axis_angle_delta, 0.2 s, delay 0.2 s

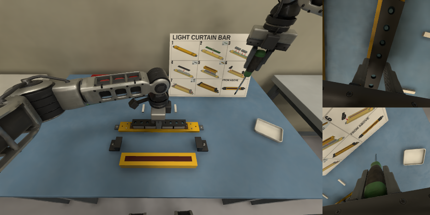R 526 -361 227, 0 0 -100, -48 -88 0, 29. L 413 -6 44, 0 0 -100, 100 -5 0, 31. Base. Head -2 49. Camera 118 -3 471, 66 -3 -75, -4 -100 0

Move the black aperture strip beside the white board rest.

right position: 0.0 0.0 0.0; gripper: 1.9
left position: 3.2 -0.2 1.8; gripper: 0.0
base: 0.0 0.0 0.0
